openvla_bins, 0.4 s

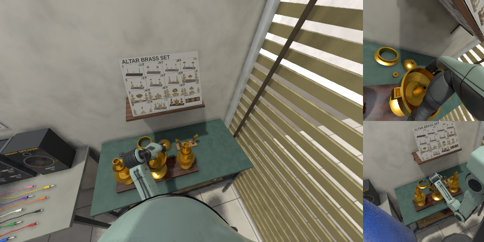R -168 226 790, 1 69 73, 39 -67 63, 115, tips 19 -24 142, 28 132 145, 6 132 147, -16 127 145. Base. Head -12 46. Camera 936, 0 -69 -72

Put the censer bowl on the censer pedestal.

128 130 130 128 128 128 255 128 128 128 128 128 128 128 128 128 128 128 128 128 128 128 128 128
